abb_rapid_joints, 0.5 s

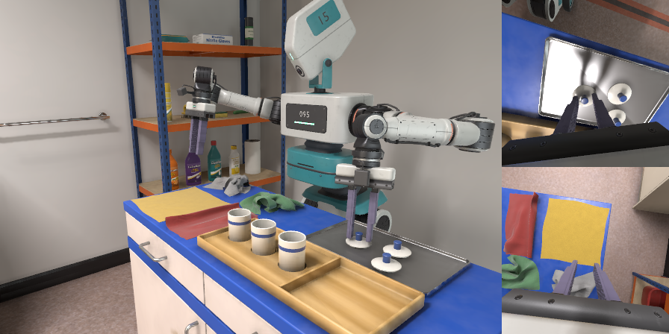R joints 109 40 -88 97 -82 97 -122, 497 -185 156, 17 0 -99, -1 -100 0, 40. L joints 86 84 -80 111 -96 90 -129, 414 448 33, 15 7 -99, -41 91 1, 33. Torso joints 216. Base. Camera 1114 934 404, -59 -77 -24, -79 61 -1
T_ROB_R: MoveAbsJ [109.4,40.0,-87.7,96.7,-81.6,97.4,-122.0], vmax, fine, tool0;
T_ROB_R: g_MoveTo 39.7;
T_ROB_L: MoveAbsJ [86.4,84.3,-80.2,111.4,-95.8,90.1,-129.1], vmax, fine, tool0;
T_ROB_L: g_MoveTo 33.2;
Set_torso [216.2];
Set_base [0.0,0.0,0.0];

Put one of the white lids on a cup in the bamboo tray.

T_ROB_L: g_MoveTo 24.2;
Set_base [0.1,0.0,0.0];
